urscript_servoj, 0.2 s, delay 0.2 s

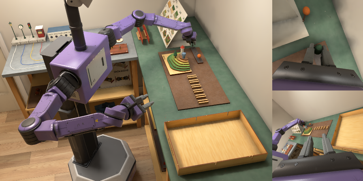R joints 130 81 62 109 141 59 -52, 505 -214 1215, 32 90 -30, 81 -42 -40, 30. L joints 102 77 57 62 52 65 69, 490 763 918, 17 53 -83, 98 -5 17, 24. Torso joints 770. Base. Camera 832 -1015 2053, -32 67 -67, 92 38 -6
servoj([2.2760, 1.4154, 1.0799, 1.9100, 2.4670, 1.0251, -0.9047]) # right
rq_move(175) # right
servoj([1.7752, 1.3516, 0.9941, 1.0771, 0.9145, 1.1382, 1.2018]) # left
rq_move(190) # left
set_torso([0.770])
set_base([0.000, 0.000, 0.0000])

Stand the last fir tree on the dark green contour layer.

servoj([2.2752, 1.4151, 1.0794, 1.9100, 2.4672, 1.0240, -0.9053]) # right
servoj([1.9262, 1.7283, 1.1029, 1.6012, 0.5889, 1.2461, 0.9690]) # left
rq_move(206) # left
